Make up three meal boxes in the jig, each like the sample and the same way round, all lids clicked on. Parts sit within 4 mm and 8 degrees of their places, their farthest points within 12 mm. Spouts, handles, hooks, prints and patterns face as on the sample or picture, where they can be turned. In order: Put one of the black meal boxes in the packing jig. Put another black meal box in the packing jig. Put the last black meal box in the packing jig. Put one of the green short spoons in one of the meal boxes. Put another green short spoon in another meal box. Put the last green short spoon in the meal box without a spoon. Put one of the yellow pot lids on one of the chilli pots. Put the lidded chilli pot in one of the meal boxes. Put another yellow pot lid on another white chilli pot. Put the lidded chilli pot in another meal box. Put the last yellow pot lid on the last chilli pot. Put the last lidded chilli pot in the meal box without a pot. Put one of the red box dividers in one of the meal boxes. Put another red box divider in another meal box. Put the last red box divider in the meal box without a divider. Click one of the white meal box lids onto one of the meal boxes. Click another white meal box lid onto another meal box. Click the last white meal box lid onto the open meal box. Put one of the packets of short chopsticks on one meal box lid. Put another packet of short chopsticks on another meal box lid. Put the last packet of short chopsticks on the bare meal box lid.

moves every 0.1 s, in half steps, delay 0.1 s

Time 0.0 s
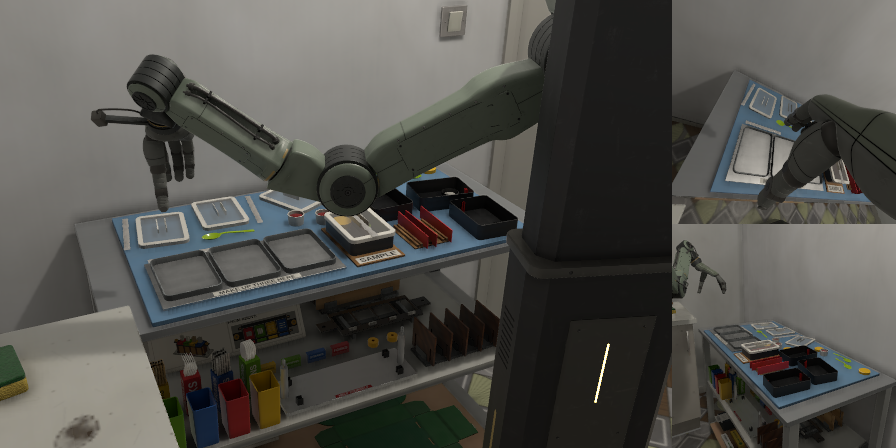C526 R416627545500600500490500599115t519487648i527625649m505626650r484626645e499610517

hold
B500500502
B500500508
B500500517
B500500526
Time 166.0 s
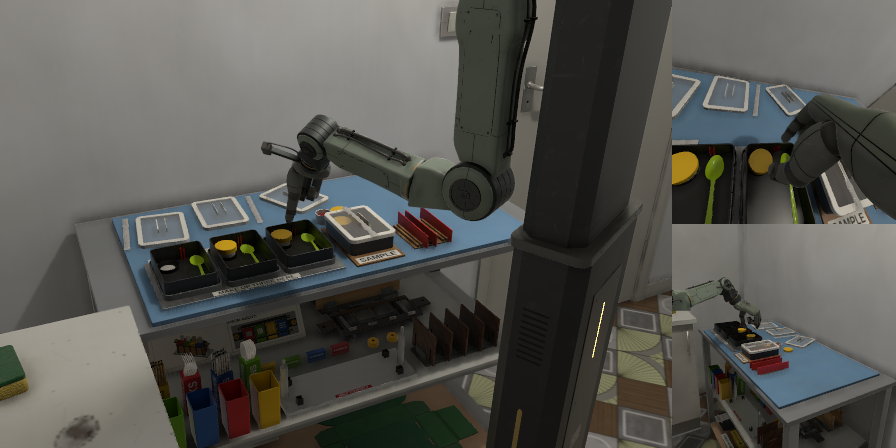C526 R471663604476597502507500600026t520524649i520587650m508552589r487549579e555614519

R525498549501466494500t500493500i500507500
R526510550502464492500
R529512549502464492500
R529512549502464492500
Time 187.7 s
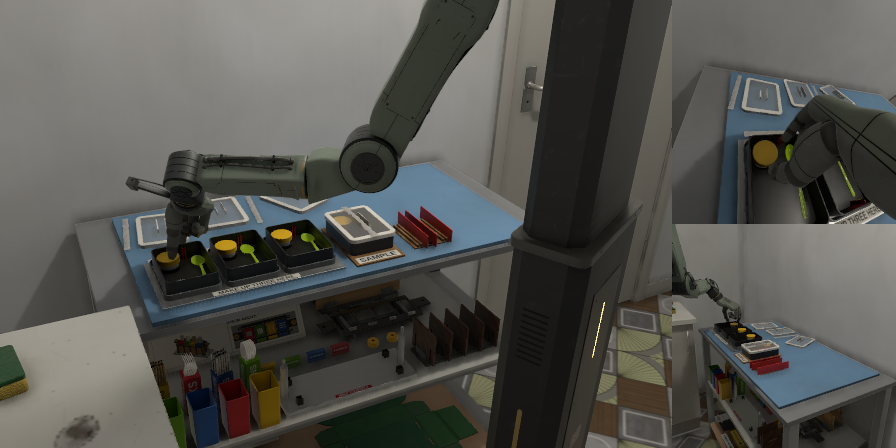C526 R412672575475597503512500599024t520526649i520587650m508552589r487548580e510605529

R558498531488476481500t500504500i500496500
R563498532487476479500i501496500
R563498532488474477500t500504500i500498500
R563500532490474478500t500501500
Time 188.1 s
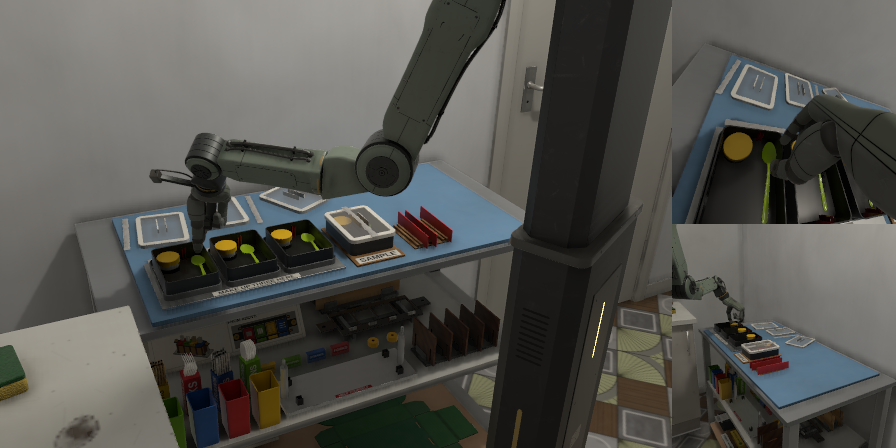C526 R426672581491599490495510599015t520532649i521580650m508552589r487548580e520609532

R561500531492474477500t500506499i500494499m500500498r500500498
R560502528493474475500t499500500i500501500m500500501r499500500
R556506528492474477500t500504499i500497499m500501500r500500499
R545520522494478483500t500499501i500502501m500501502r500500501
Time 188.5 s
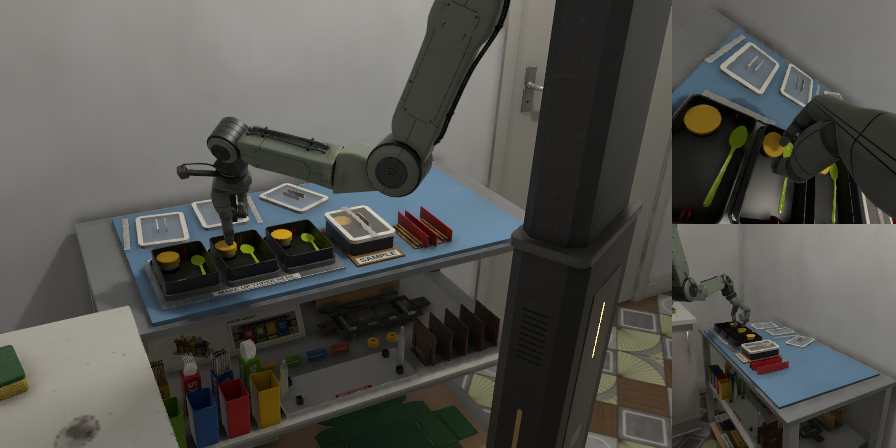C526 R440672587511598484477519596011t519535648i521577650m508552589r486548579e524610535

R530530515498486487500t500502500i500498500m500501500
R517530507500494493500t500505499i500495499m500500497r500500498
R503522502t500499500i500501500m500499500r500500501
R500516500m500500501r500500501
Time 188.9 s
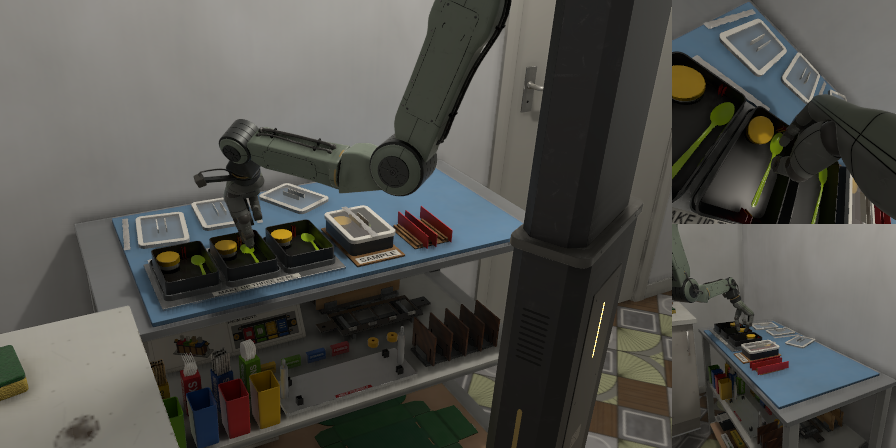C526 R446677590520596483470523593008t520537648i521576650m508553589r486548579e525610535

R500512500m500500502
R500512500
R500512500i499501500
R503508502
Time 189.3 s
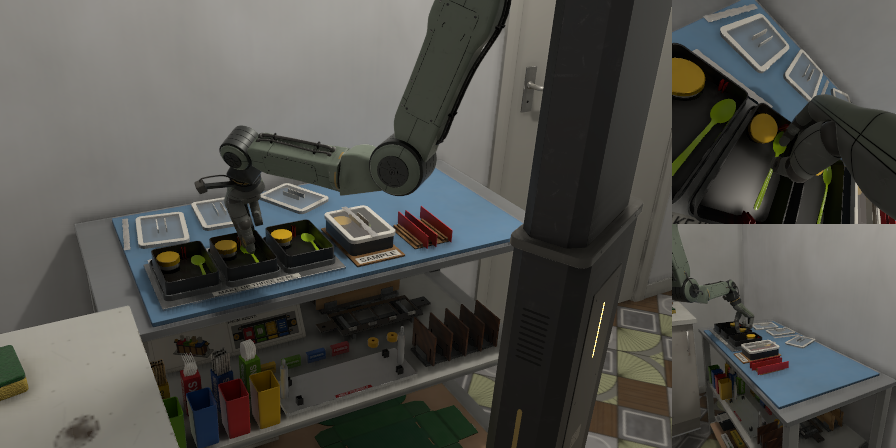C526 R446680590520596483470523593011t519535649i521577650m508553589r486548580e525610535

R510504503i499503501
R513502505
R513502505i499503501
R514502504
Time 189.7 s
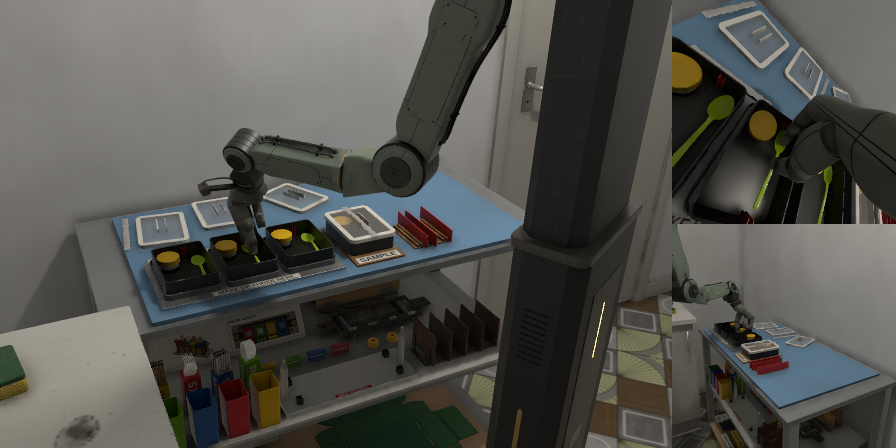C526 R448681590520596483470523593011t519534649i521577650m508553589r486548580e526610535

R512502503
R509502501
R504500500
R502494501
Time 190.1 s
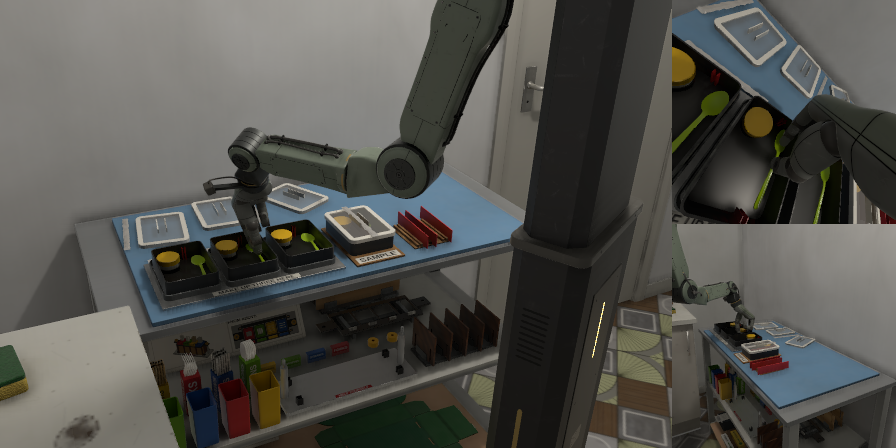C526 R450681591520597483470522593012t519534649i520578650m508553589r486548580e528611534

R500484500
R498472499i500500499
R496464502i500499499
R492452514
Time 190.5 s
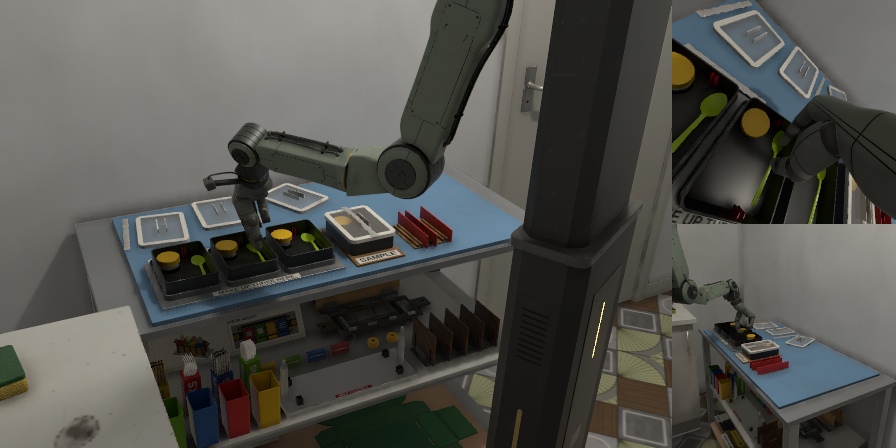C526 R450678591520596483470523593012t519534649i520579650m508553589r486548580e528611534

R487442527
R484450532
R488466528
R493482517
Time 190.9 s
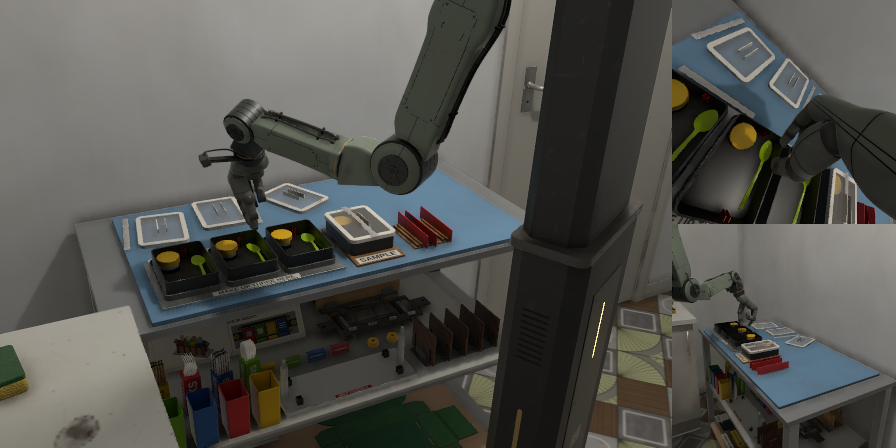C526 R448667596520596483470523593012t519534649i520578650m508553589r486548580e525609537

hold
hold
hold
R505516491498500503500
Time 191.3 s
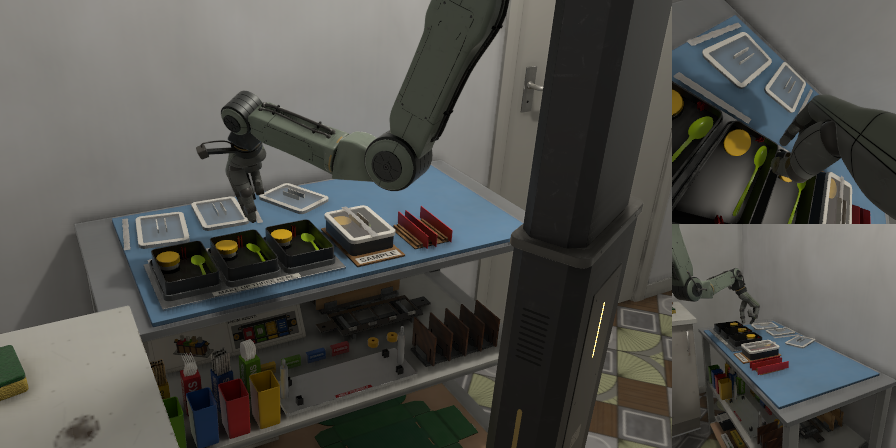C526 R447665598520596483470523593012t519534649i520578650m508553589r486548580e523609539

R509532484495500509500
R516544477494500515500
R518548473493500517500
R512546479495500513500
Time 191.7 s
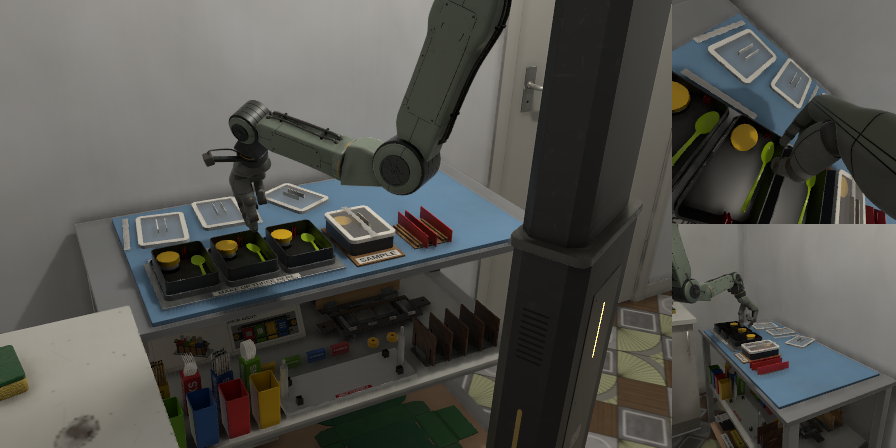C526 R449672594513597479468524592012t519534649i520578650m508553590r486548580e530611535

R506538490498500508500
R502528497
R501520498
R500512500
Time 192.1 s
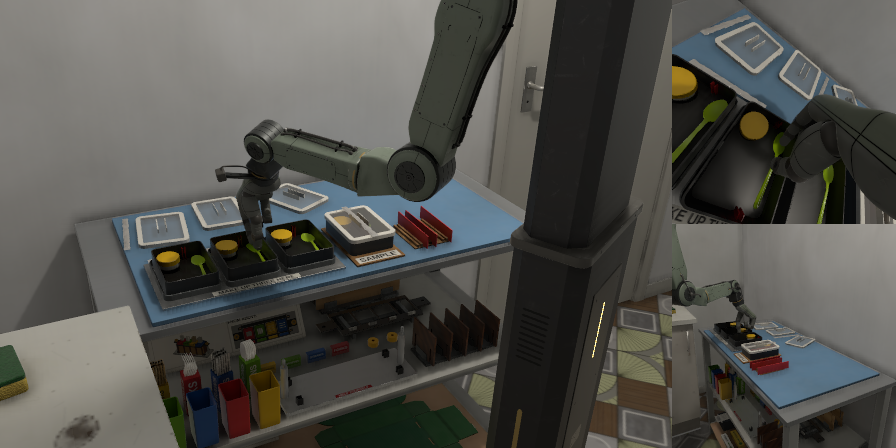C526 R450680591508597477467524591012t519534649i520578650m508553590r486548580e533612534

R500510500
hold
hold
R500496500i500501501
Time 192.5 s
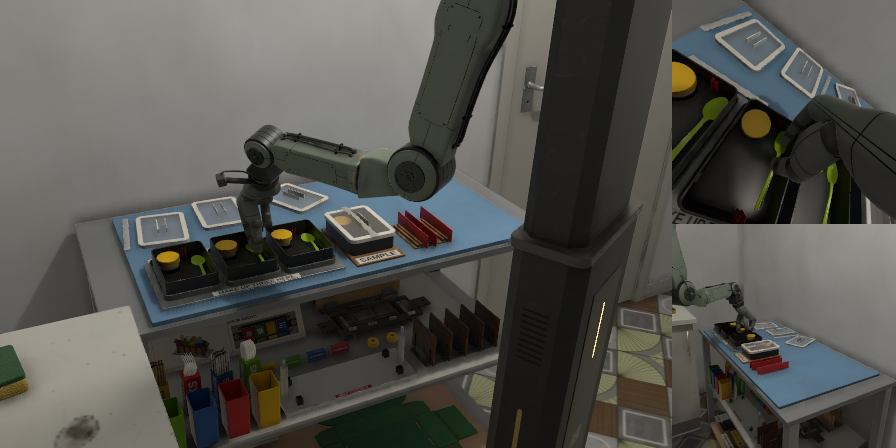C526 R450681591508597477467524591011t519534649i521577650m508553589r486548580e533612534

R500490500i500502501
R499478502
R498466503i500499500
R493452517i500499500
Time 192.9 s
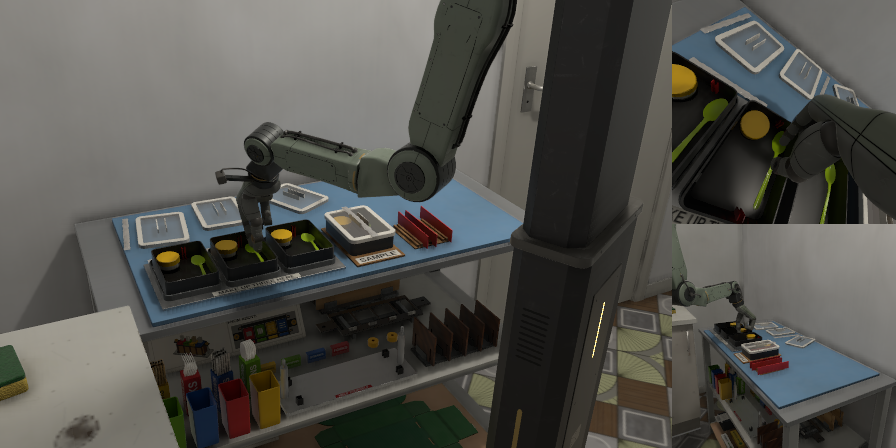C526 R450678592508597477467524591012t519534649i521579651m508553589r486548580e533612534

R488446528
R485454530
R487468527
R494484515
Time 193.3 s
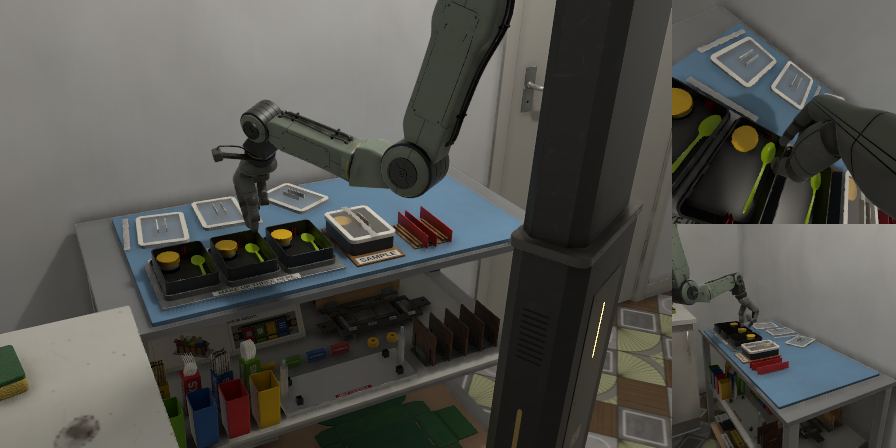C526 R448668596508597477467524591012t519534649i521578651m508553589r486548580e529611536

hold
hold
hold
R500478500
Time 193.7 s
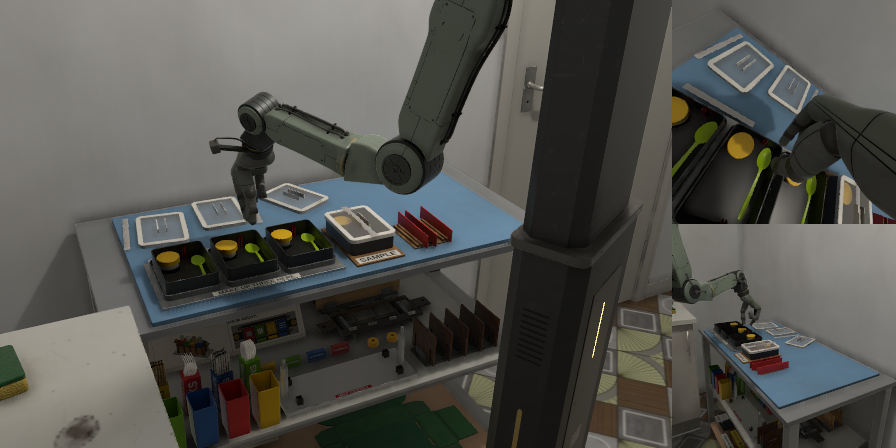C526 R447666598508597477467524591012t519534649i521578651m508553589r486548580e528610538

R503456502500498500500
R522446506502490501500
R543450509503480499500t500502500i500497500
R564472514504472498500t500505500i500495500
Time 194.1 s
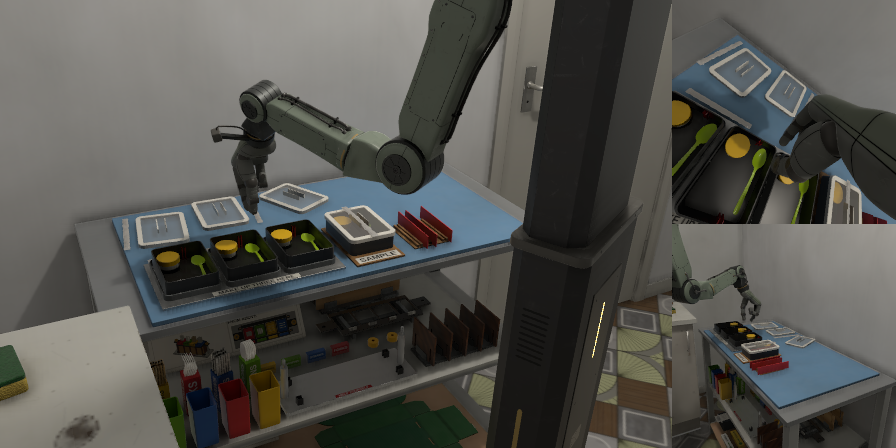C526 R449659599509597478464523590012t519534649i521578651m508553589r486548580e529610538

R577496519505466499500
R583510520505464499500t500502500i500496499r500500499
R583512520507464500500t500506499i501492498m500500498r500500498
R584510519507464500500t500501500i500499500m500500501r501500500
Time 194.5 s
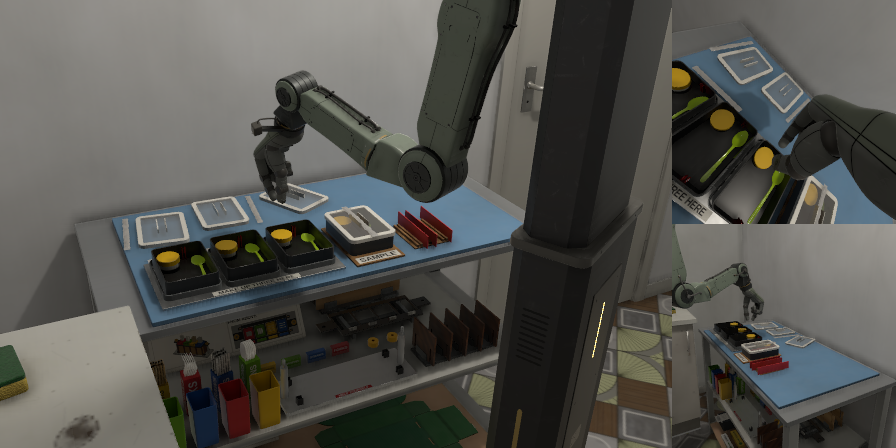C526 R465656603514598485443520580005t520539649i521573650m508553589r486548580e539613533

R584510519506464501500i500502500m500500501r500500501
R584510519506464501500m500500501r500500501
R586510520507464500500i500502500
R586510520506462501500
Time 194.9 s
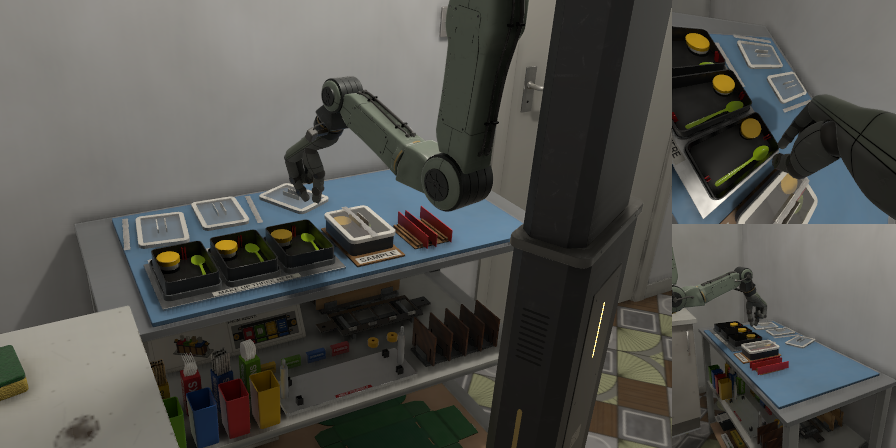C526 R483658607515599494423516562003t519540649i521572650m508553590r487548580e548614526

R583510520506462501500
R585510521506464501500
R586510520506464501500
R586510520506462501500
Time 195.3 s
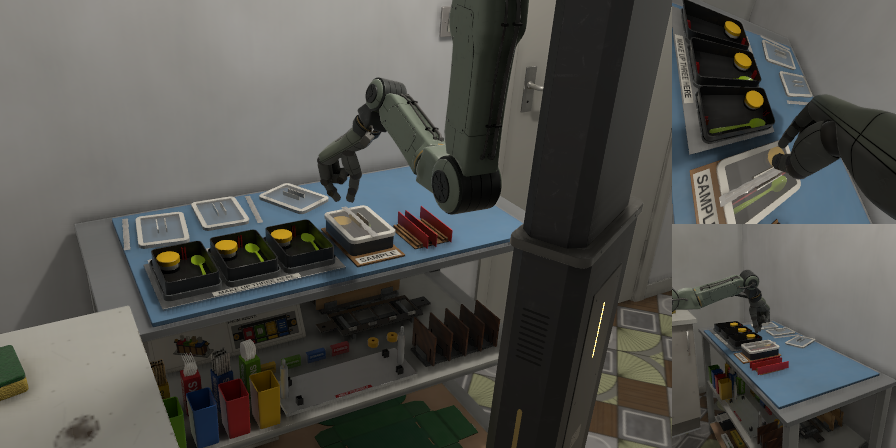C526 R502660612513599503409511539004t519540649i521573650m508553590r487548580e551614523

R586510520503462502500
R587510521503464502500
R586512522503464502500
R586512522503464502500
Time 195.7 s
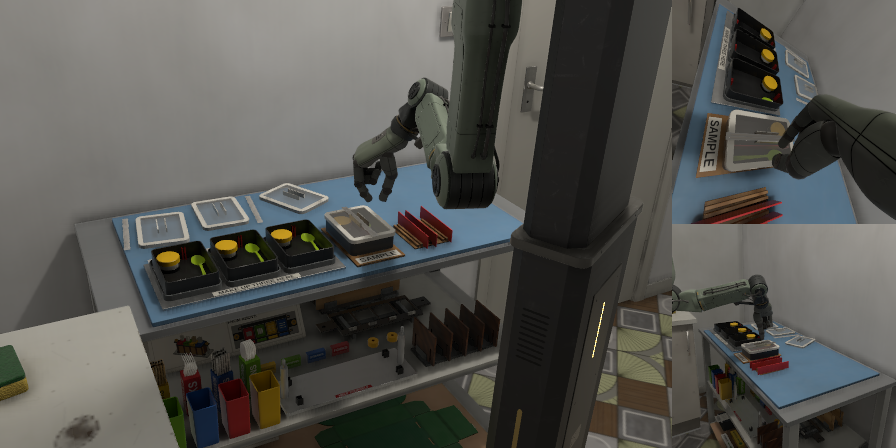C526 R521662617508599511401507512004t519540649i521573650m508553590r487548580e551614527

R586510522503464502500
R587510521502462504500
R586510522501462503500
R585514521501464503500
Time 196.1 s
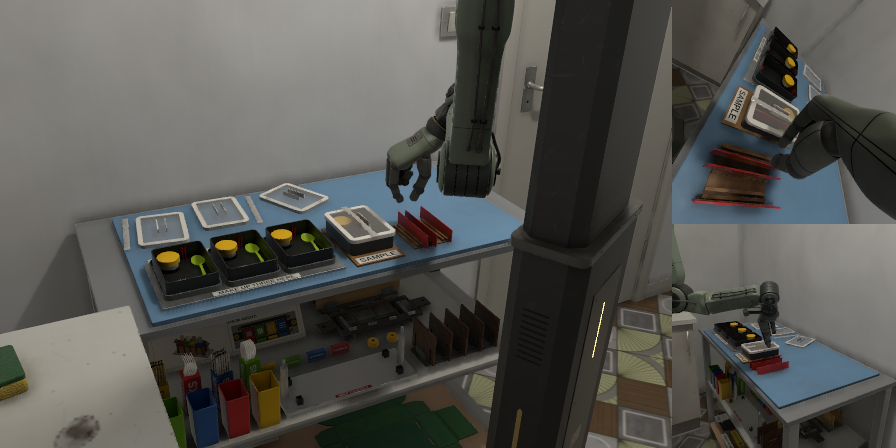C526 R540664622500599516401502484004t519540649i521573650m508553590r487548580e554613538

R578520520501468503500
R554528515500478500500
R530530508498488499500
R511520502499494497500
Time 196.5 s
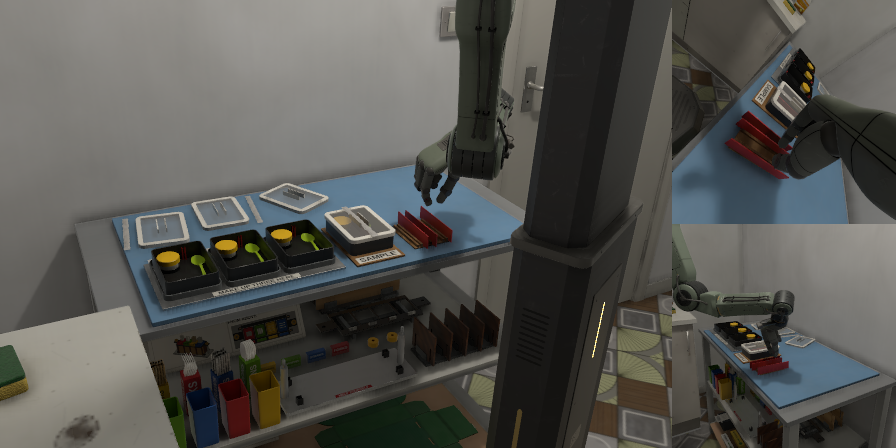C526 R556669626493598517407499462004t519540649i521573650m508553590r487548580e560609551

hold
R498500499
hold
R500502500
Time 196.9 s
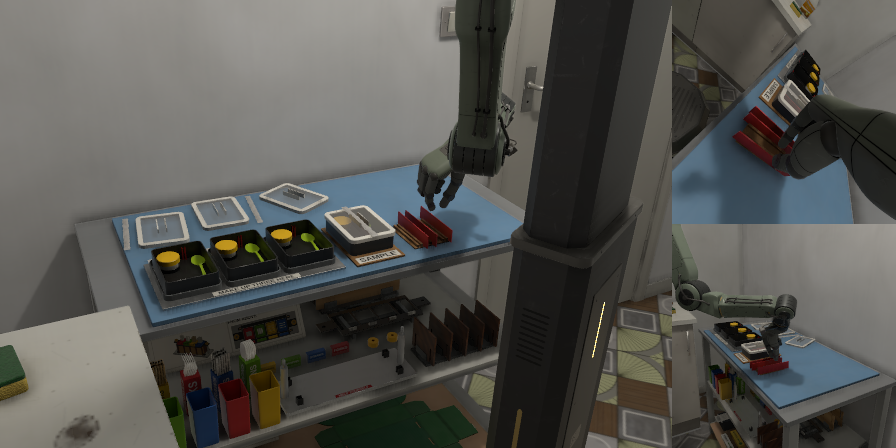C526 R557671626493598516408500460004t519540649i521573650m508553590r487548580e561609553

R499514502
R496528502500502500500
R496532502
R497532501
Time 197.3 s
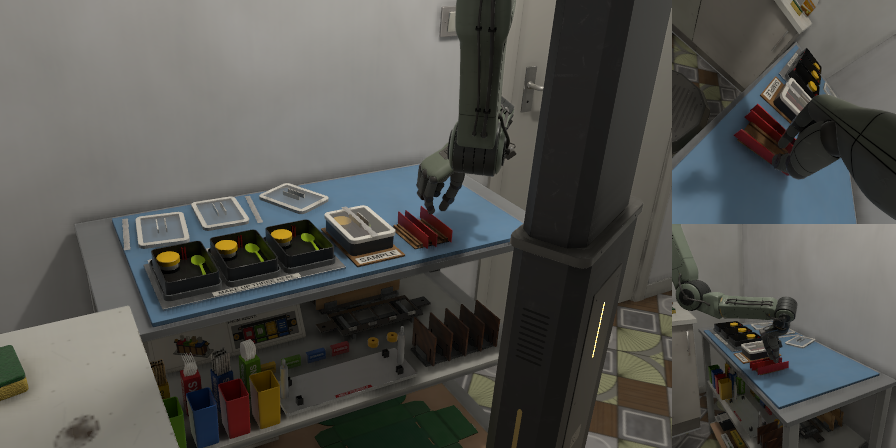C526 R557675627493598516408500460004t519540649i521573650m508553590r487548580e561609553

R500530500500500500500
R500526500
R500514500
hold
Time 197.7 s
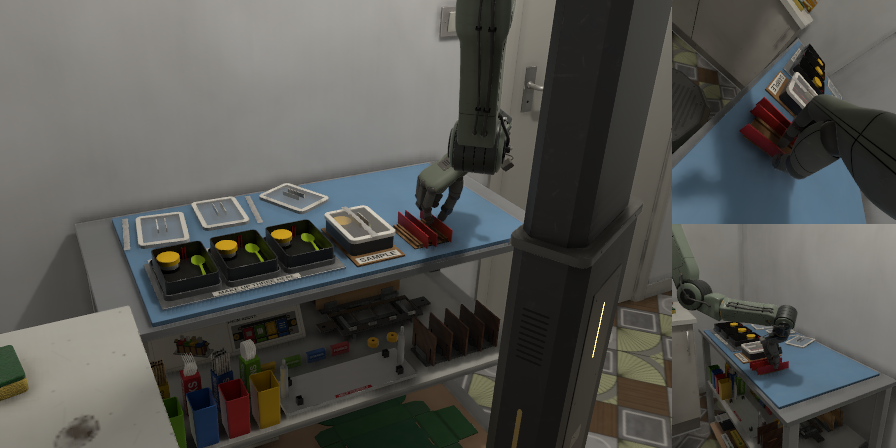C526 R557682627493599516408500461004t519540649i521573650m508553590r487548580e561608554

hold
Rt500502500
R500500500t500505500i500496500
hold
Rt500505500i500496500
